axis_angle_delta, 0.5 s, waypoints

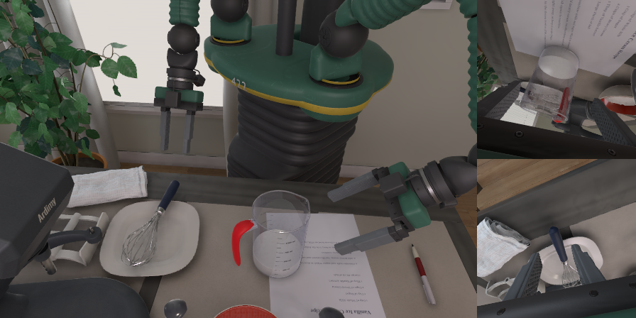R 428 1 133, 40 26 -88, -52 85 1, 48. L 348 428 146, 47 -61 -64, 74 67 -9, 110. Camera 777 620 631, -53 -58 -61, -73 68 -1

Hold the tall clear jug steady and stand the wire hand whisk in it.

right position: 1.5 0.8 -3.9; rotation: 0.33 -0.63 0.70 5.5
left position: 1.5 -2.5 -3.5; rotation: -0.19 -0.84 -0.50 10.2
